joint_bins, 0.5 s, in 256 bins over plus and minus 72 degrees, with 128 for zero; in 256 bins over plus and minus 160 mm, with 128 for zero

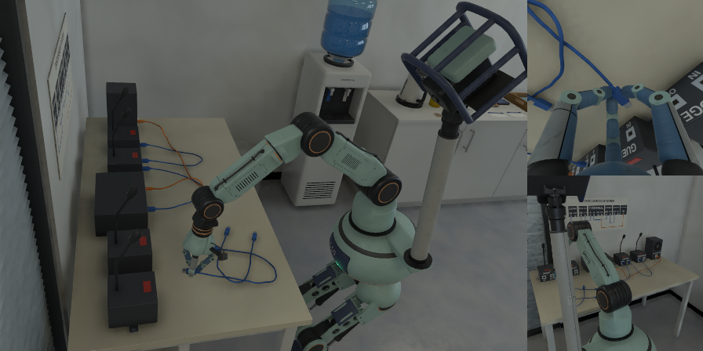R joints -7 39 79 -3 47 4, 583 70 812, 9 0 -100, 99 9 9, 12, tips 0 -14 144, 14 11 146, -10 0 142. Torso joints 190. Base. Camera 833 1036 1821, -34 -77 -54, -94 31 14

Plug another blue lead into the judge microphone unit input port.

118 148 91 132 147 114 0 128 128 128 128 128 128 128 128 128 128 128 128 128
